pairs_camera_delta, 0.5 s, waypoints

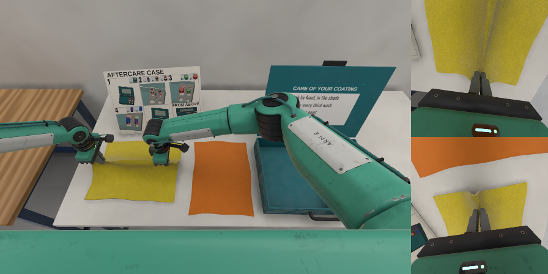R -161 103 797, 0 57 82, -2 82 -57, 6. L -431 96 800, 0 57 82, -4 82 -57, 4. Base. Head 0 54. Camera 786, 0 -58 -82

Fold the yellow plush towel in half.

R: position x=+1 y=-82 z=-57 rotation rx=-0.1 ry=+0.3 rz=+0.4 grip=+1 | L: position x=+1 y=-81 z=-57 rotation rx=-0.2 ry=-0.1 rz=+0.0 grip=-3 | base forward=+0 left=+0 turn_left=+0.0
